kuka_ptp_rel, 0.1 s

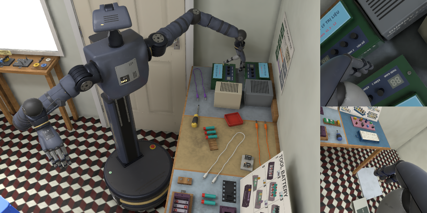R joints -16 70 56 120 81 -98 13, 378 -474 384, 0 0 -100, 100 0 0, 96, tips 15 -12 123, 21 106 124, 4 106 125, -13 107 122, -28 104 102. L joints 69 107 -98 70 107 -64 3, 191 719 145, -41 -41 -82, -58 -57 58, 96, tips 15 12 123, 21 -106 124, 4 -106 125, -13 -107 122, -28 -104 102. Torso joints 761. Base. Camera 1248 -531 1311, -62 39 -68, 59 81 -7

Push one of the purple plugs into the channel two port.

R: PTP_REL {A1 0.01, A2 0.04, A3 -0.01, A4 0.03, A5 0.01, A6 0.00, A7 0.05}
L: PTP_REL {A1 0.04, A2 -1.02, A3 -2.11, A4 -1.65, A5 1.13, A6 1.67, A7 -1.65}
